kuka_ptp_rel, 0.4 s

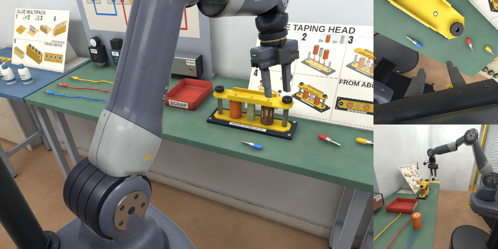R joints -2 39 65 -12 80 121, 571 -23 181, -6 -20 -98, 90 -44 4, 46. Torso joints 470. Camera -81 -358 565, 57 61 -56, 68 -72 -9

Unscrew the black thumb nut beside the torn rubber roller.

PTP_REL {A1 2.25, A2 6.77, A3 -10.61, A4 7.26, A5 1.58, A6 27.90}
